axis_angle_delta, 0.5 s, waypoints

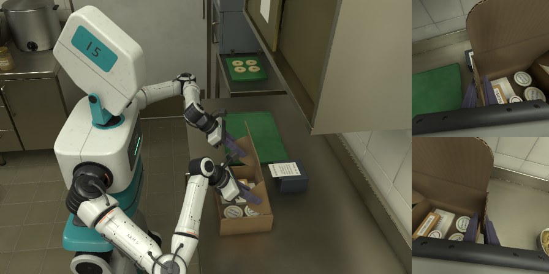R 548 -90 1020, 70 18 -69, 27 -96 3, 15. L 518 152 1020, 72 0 -69, -3 -100 -3, 16. Base. Camera 399 -917 1916, -2 79 -61, 100 2 0

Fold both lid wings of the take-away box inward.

right position: 0.0 0.2 0.0; rotation: 0.12 0.15 -0.98 1.8; gripper: 1.5
left position: 0.0 -0.4 -0.1; rotation: -0.13 0.18 0.98 2.0; gripper: 0.0
base: -0.1 0.0 0.0
